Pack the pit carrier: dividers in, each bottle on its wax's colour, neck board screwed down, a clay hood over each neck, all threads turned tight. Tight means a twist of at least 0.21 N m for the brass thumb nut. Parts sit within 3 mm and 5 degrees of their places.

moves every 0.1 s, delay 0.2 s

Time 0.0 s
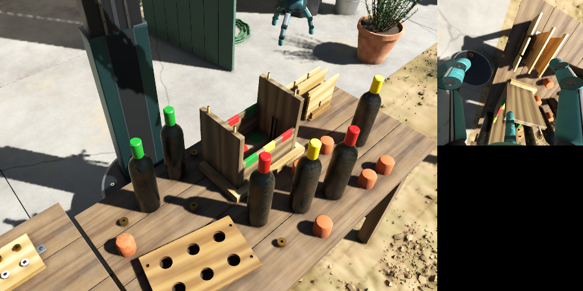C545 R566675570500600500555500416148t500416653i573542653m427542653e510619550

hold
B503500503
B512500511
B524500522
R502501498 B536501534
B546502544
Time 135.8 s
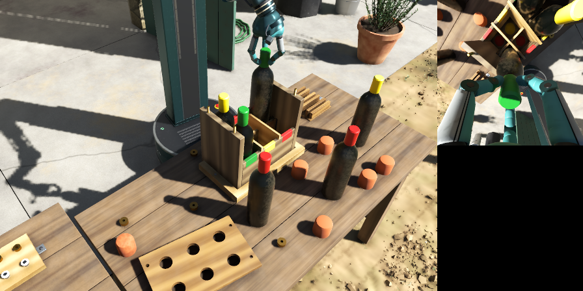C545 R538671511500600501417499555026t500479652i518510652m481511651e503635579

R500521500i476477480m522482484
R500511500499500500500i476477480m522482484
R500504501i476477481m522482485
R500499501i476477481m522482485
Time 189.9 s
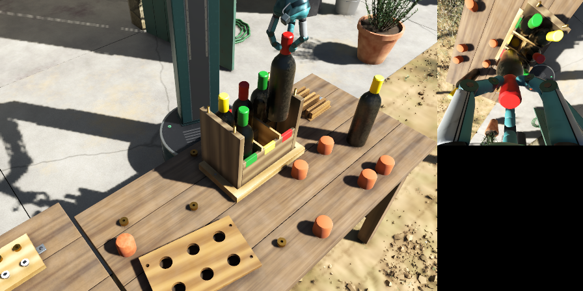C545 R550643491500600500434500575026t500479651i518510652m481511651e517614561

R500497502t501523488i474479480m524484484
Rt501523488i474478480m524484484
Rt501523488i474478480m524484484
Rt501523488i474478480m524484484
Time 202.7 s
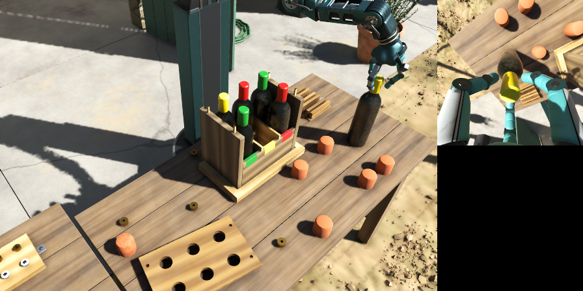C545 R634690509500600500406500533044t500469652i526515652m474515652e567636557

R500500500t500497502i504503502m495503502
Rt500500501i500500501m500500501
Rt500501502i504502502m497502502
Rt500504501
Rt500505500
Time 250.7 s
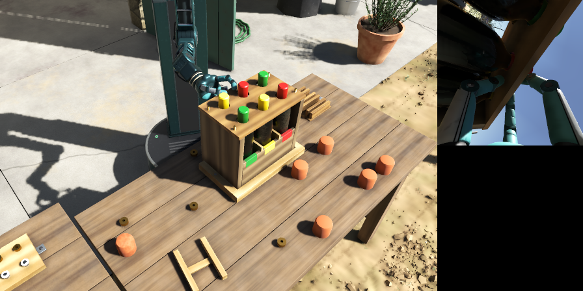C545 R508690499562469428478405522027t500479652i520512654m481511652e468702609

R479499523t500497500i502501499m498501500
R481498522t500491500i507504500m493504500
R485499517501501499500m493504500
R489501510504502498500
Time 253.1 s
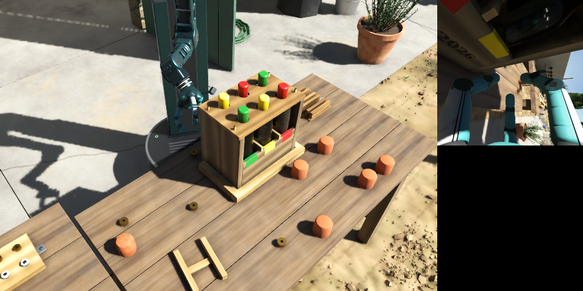C545 R477726494512537408425443467043t500470652i526515653m474515652e467702606

R488513491514510491500
R488512492514510491500
R488511493515509492500
R489510493515508492500
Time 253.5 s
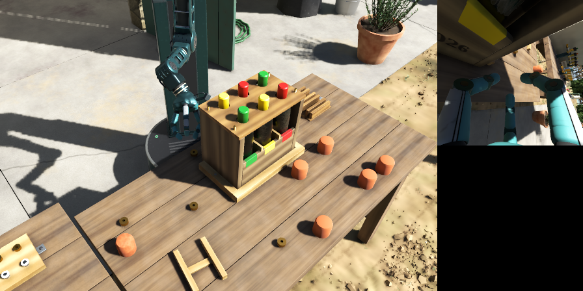C545 R472733491505554416413461469043t500470652i526515653m474515652e466702598

R490509493515509491500
R490507495514509491500
R491505496514509492500
R492504496515509492500
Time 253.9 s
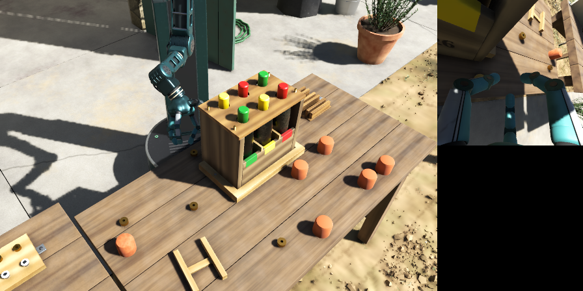C545 R467737488503570429406479474043t500470652i526515653m474515652e463700589

R493503496515508492500
R494502497515508493500
R496501499516508493500
R499499500516509493500
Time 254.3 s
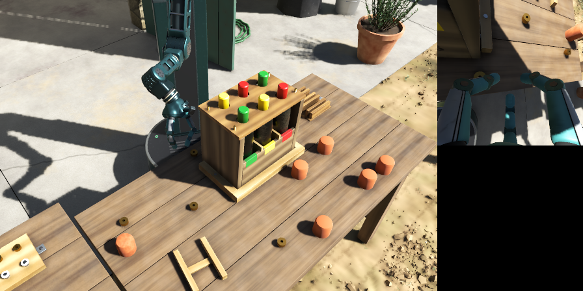C545 R464739487504584446402494483043t500470652i526515653m474515652e460697579

R502498500516508493500
R505498501516508494500
R508498501516508495500
R513498502517508495500
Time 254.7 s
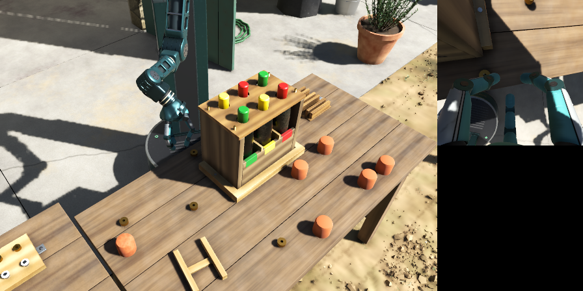C545 R465739488508594466400507496043t500470652i526515653m474515652e458693571

R517498503517507495500
R520500504516507496500
R522502504514506497500
R519507503511505499500
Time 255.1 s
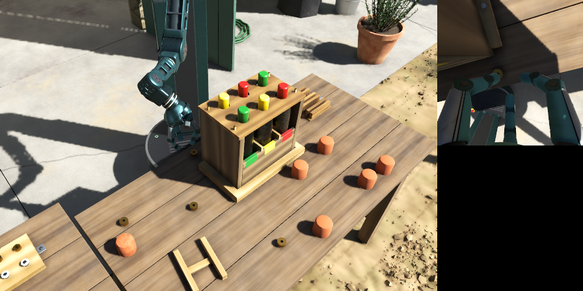C545 R471738490512599489401513509043t500470652i526515653m474515652e459689563

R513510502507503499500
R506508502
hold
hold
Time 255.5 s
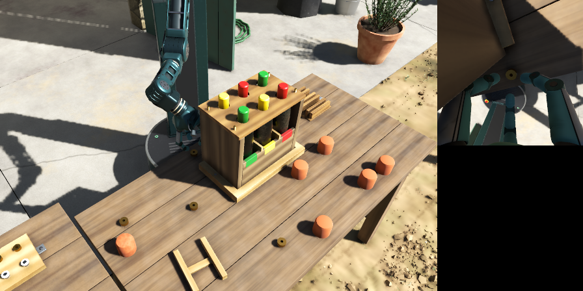C545 R477741492513599500402513516043t500470652i526515653m474515652e461688560

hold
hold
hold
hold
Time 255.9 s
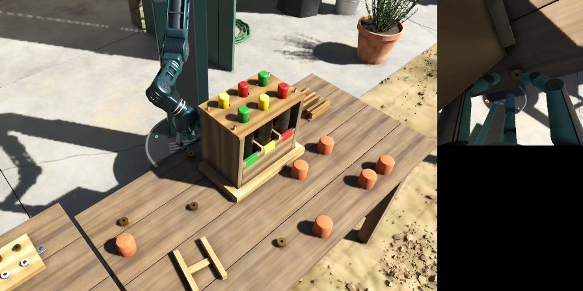C545 R477742492513599499402513515043t500470652i526515653m474515652e461688560

hold
R493498498500502502500
R486496497500505504500
R481497494500508505500
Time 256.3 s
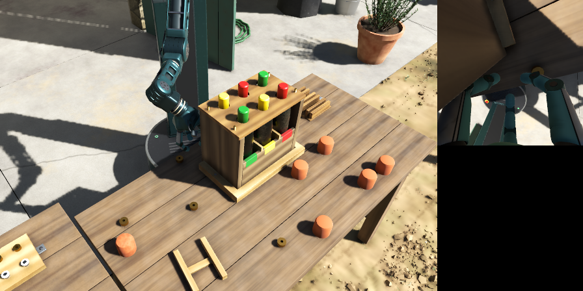C545 R476741491512599499402512516043t500470652i526515653m474515652e461688560

R479500491501509506500
R482498487501508506500
R486496485501507506500
R492501489501505504500
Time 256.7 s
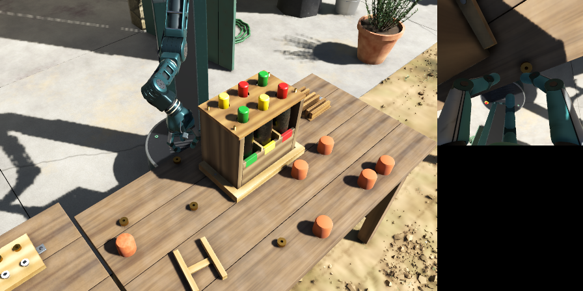C545 R468740488505600499404505528043t500470652i526515653m474515652e459686558

R497507494501503503500
R499507498
hold
hold
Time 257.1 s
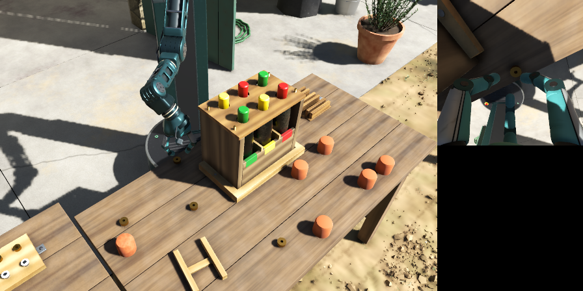C545 R466742484500600500405500533043t500470652i526515653m474515652e459684555

hold
hold
hold
R500501500
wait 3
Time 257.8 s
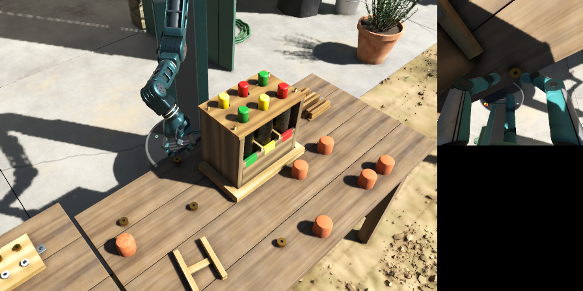C545 R465742484500600500405500533043t500470652i526515653m474515652e459684555

R498507498
R495514496
R493521495
R494523494t500503500i497498500m502499500
